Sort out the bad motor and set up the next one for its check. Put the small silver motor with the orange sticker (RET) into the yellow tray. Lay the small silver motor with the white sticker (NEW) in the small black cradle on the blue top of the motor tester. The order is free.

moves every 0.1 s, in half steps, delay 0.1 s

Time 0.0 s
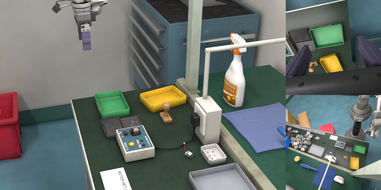C531 R443647592500600500473500596094e391533555

hold
R500504500
R500514500e500516500
R500530500e500532500
R498546499e500546500
R498556499e503552502
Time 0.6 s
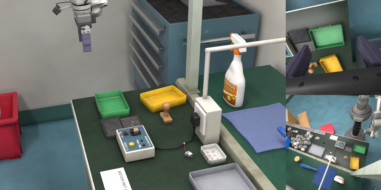C531 R444650592500600500473500596094e391536555

R500558500e503552502
R500552500e502550501
R500550500e500548500
R500546500e500548500
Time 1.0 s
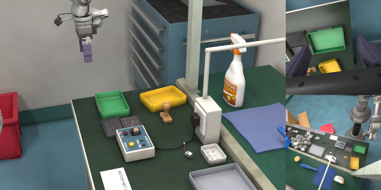C531 R443660592500600500473500596094e392545556

R500548500e500548500
R500546500e498548499
R498548499e498548499
R500546500e498548499
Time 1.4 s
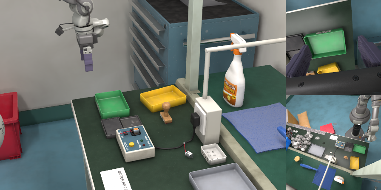C531 R443669592500600500473500596094e392554556

R500538500e495544497
R500522500e495532497
hold
hold
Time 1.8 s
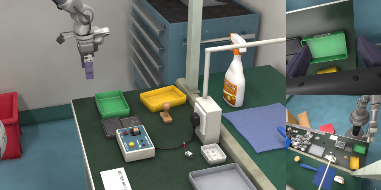C531 R443677592500600500473500596094e391563555

hold
hold
hold
R510504485502500494497
R521508468504500486500
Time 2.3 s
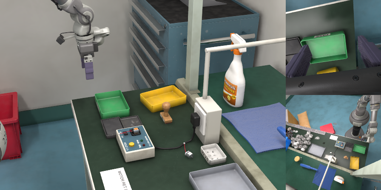C531 R443677592500600500473500596094e391563555

R537512445506500477490
R549516430508500469482
R557518418509500465500
R560518410511500462491
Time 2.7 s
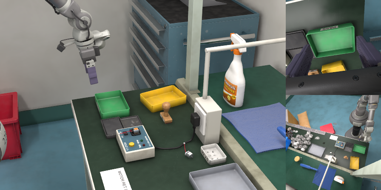C531 R450679583513599503473500596077e390561551

R561516408511500462500
R561518408511500462492
R564518408511500462500
R561518408511500459492
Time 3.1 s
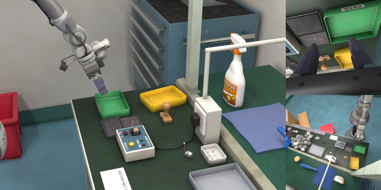C531 R461682567536593510473500596060e393559544

R561516408511500459500
R561516408511500459493
R561516408511500462500
R559514407511500462493
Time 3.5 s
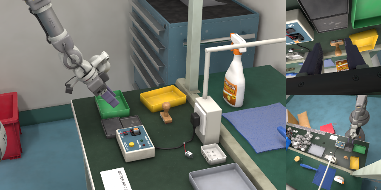C531 R473686549558580516473500596046e402563533

R556512412510500463500
R550512421509500465500
R539510437509500472500
R527506456506500480500
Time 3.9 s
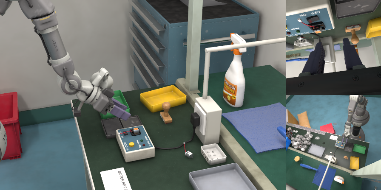C531 R483688533575563521473500596039e412571521

R516502477
R506502492501500496497
R501500498
hold
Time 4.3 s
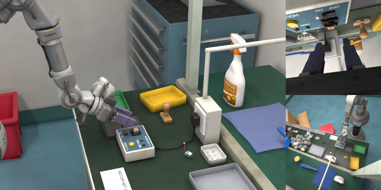C531 R487689527580556523473500596039e415576517

hold
hold
hold
R508510503
R514522504
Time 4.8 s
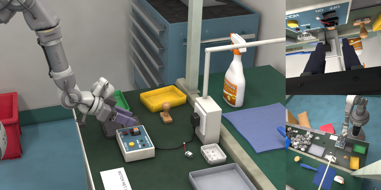C531 R487689527580555522473500596036e415576517

R520534506
R520538506
R516536506
R507528504
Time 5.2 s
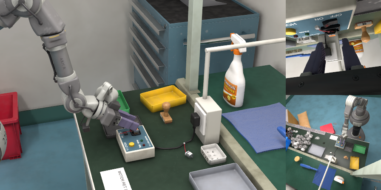C531 R490695528580555522473500596036e419581517

R502516501
hold
R500500500
R500498500500500500474
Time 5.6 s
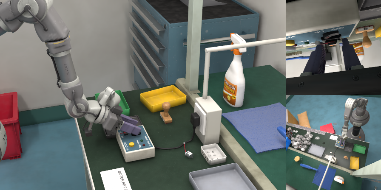C531 R491699528580555522473500596036e422584517

hold
hold
hold
hold
hold
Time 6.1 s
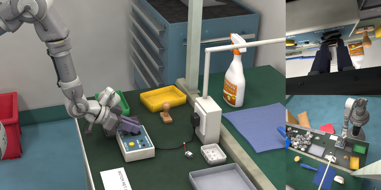C531 R491699528580556522473500596018e422584517

R500496500
R497480501
R497464501
R496456499
R494460498
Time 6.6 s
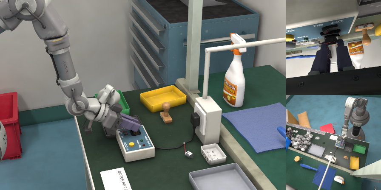C531 R491695528580555522473500596018e420582517

R494474498
hold
R500498500
hold
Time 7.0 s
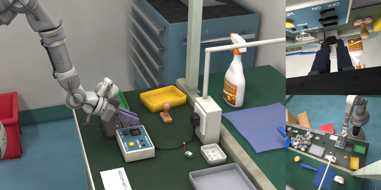C531 R490690528580556522473500596018e417577517

R500498500
hold
hold
R508496520500498500500
R520494542
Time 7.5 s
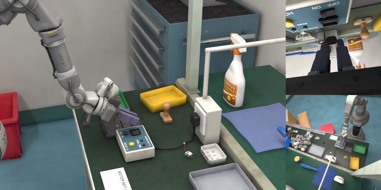C531 R490690528580556522473500596018e417577517

R535492574500496500500
R545490595501494498500
R551490608501492498500
R552490614501494498500
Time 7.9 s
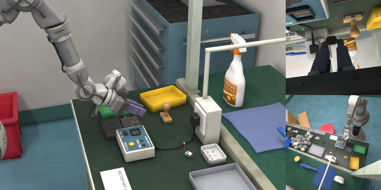C531 R497689542579555525470500595018e417578523

R554492618499494497500
R553494619499494497500
R554500618500492500500
R553506615500492500500
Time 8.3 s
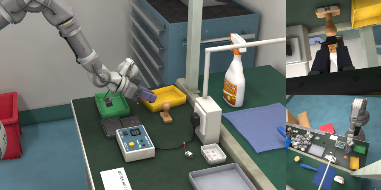C531 R508688564579555529466500594018e419582535

R553514615500494500500
R552524614500494500500
R550534613499494502500
R548546604499492502500
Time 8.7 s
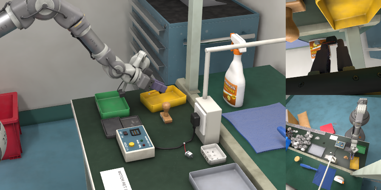C531 R518691586577555532462500592018e421592546

R541562583499494502500
R531572554
R518568527
R508554510
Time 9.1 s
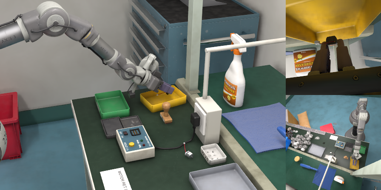C531 R525703600575557534459500591018e424609555

R502532501
R499514497500500500518
hold
hold
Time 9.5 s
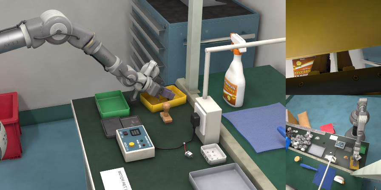C531 R526708601575557534459500591018e426617556

R500500500
hold
hold
hold
hold
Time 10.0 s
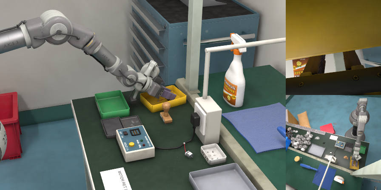C531 R526709601575557534459500591036e426617556

R498478499
R494454494
R489426476500508500500
R484418451500518500500
R481420425501530498500
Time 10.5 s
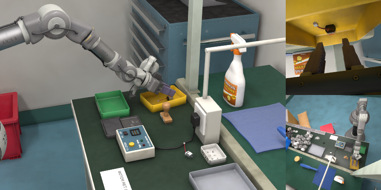C531 R525702599576557533460500592036e424610556

R477430401501538498500
R480444386499544497500
R484452384499546497500
R489464382499546497500
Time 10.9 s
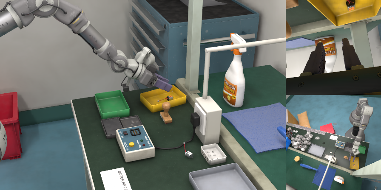C531 R521688583582555517480499598036e416594560

R494472383498548499500
R498484384498548499500
R503492387498548499500
R509500386497546501500
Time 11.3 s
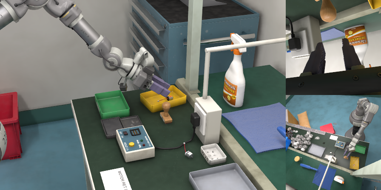C531 R520683562583555493509499600036e410592567

R513508386497546501500
R517518388499546502500
R522526392500546500500
R528536396500544500500e510686535
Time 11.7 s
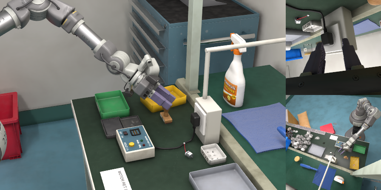C531 R522684540577556469538500593036e408606578

R533546400500544500500
R537556402499544502500
R535560408499540502500
R527554427499532502500
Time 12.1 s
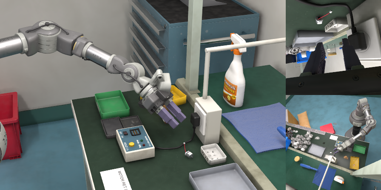C531 R528692521564557449563499578036e413638578

R518538447500522500500
R509520472
hold
hold
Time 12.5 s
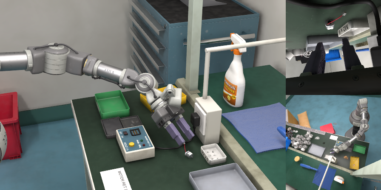C531 R532700510555557439575500567036e420650567

R500500500500500500500
hold
hold
R505508496
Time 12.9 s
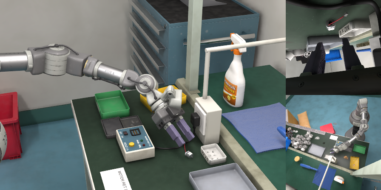C531 R532701510555557439575500567036e420651567

R509520489
R514534483
R515540481
R511538488
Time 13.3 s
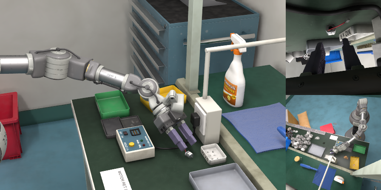C531 R534705508554557439575500567036e421653564

R506528494
R501516498500500500500
hold
hold
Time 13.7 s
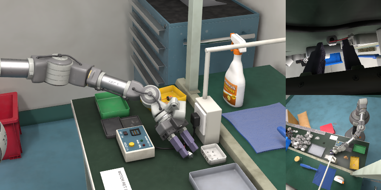C531 R535710506554557439575500566036e422657559

R499500502500500500473
hold
hold
hold
hold
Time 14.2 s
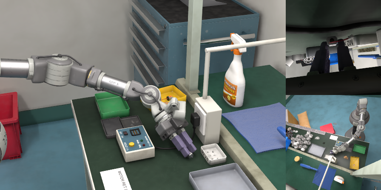C531 R535710506554557439575500566018e422657559

hold
R500496500
R500480500
R497464501
R496454502
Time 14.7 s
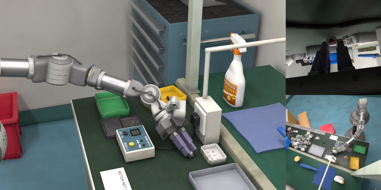C531 R535708506554557439575500567018e422656559

R495458504
R496472502
hold
R500496500
